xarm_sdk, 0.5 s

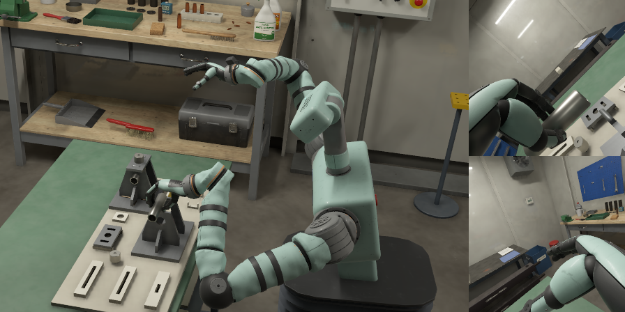R 530 -265 403, 85 33 -41, 40 -91 11, 81, tips 13 -10 103, 18 89 104, 3 90 105. L 560 111 192, 43 -5 -90, -90 8 -43, 21, tips 14 -19 104, 18 -53 105, 4 -53 106. Base. Camera 269 1644 1241, 5 -87 -49, -99 -9 6
right.set_servo_cartesian([530.4, -265.4, 403.3, 165.5, -64.9, 36.9])
right.set_gripper_position(850)
right.move_thumb(12.6, -10.3, 103.3)
right.move_index(17.8, 89.0, 104.3)
right.move_middle(3.4, 89.6, 105.3)
left.set_servo_cartesian([560.5, 111.1, 191.8, -154.6, -0.6, -95.1])
left.set_gripper_position(224)
left.move_thumb(13.5, -19.4, 104.4)
left.move_index(18.0, -53.1, 105.0)
left.move_middle(3.6, -53.3, 105.7)
base.move(0.0, 0.0, 0.0)

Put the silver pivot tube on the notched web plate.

right.set_servo_cartesian([530.3, -265.7, 403.7, 165.4, -64.9, 36.9])
left.set_servo_cartesian([564.5, 122.9, 114.2, -154.5, -0.2, -95.1])
left.set_gripper_position(70)
left.move_thumb(14.7, -35.5, 100.4)
left.move_index(17.4, -44.9, 102.4)
left.move_middle(4.1, -46.6, 102.7)
